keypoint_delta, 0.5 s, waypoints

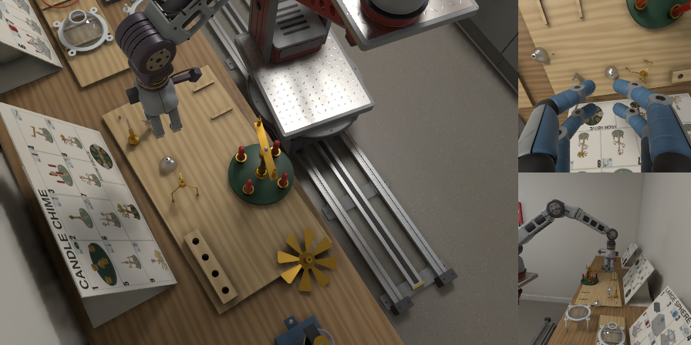R -134 953 522, 0 100 0, 42 0 -91, 22, tips 19 -19 146, 18 19 147, -18 19 146, -18 -19 147. Base. Camera 1143, 7 92 39, 100 -7 0

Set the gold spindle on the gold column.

R421516515473500480523500519t500500500i500500500m500500500r500500500 B500500500
